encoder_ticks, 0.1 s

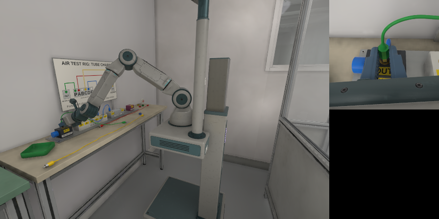R joints -20 50 27 102 46 -52 139, 650 368 81, 89 14 -43, 16 -99 0, 15. Torso joints 467. Base. Camera -230 847 376, 42 -87 -25, -90 -43 -1
1816,2615,2360,3210,2576,1457,3626,15,467,0,0,2048

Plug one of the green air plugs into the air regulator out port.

1816,2626,2359,3207,2573,1462,3626,0,467,0,0,2048
